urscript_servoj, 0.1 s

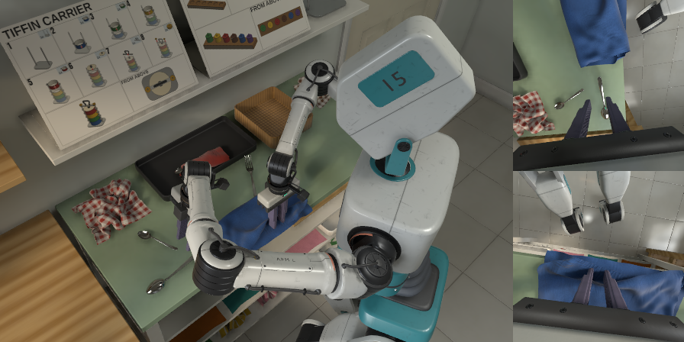R joints 99 15 -110 111 -89 71 -62, 348 -19 794, 0 0 -100, 40 92 0, 25. L joints 111 35 -114 95 -86 81 -57, 524 218 892, 15 17 -97, -91 41 -7, 36. Torso joints 290. Base. Camera 51 764 1942, 29 -61 -74, -90 -43 0
servoj([1.7200, 0.2572, -1.9219, 1.9426, -1.5455, 1.2308, -1.0797]) # right
rq_move(205) # right
servoj([1.9454, 0.6086, -1.9948, 1.6576, -1.4999, 1.4071, -0.9984]) # left
rq_move(184) # left
set_torso([0.290])
set_base([0.000, 0.000, 0.0000])

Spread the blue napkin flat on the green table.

servoj([1.7168, 0.2558, -1.9251, 1.9409, -1.5495, 1.2280, -1.0791]) # right
rq_move(217) # right
servoj([1.9457, 0.6083, -1.9946, 1.6564, -1.4994, 1.4074, -0.9994]) # left
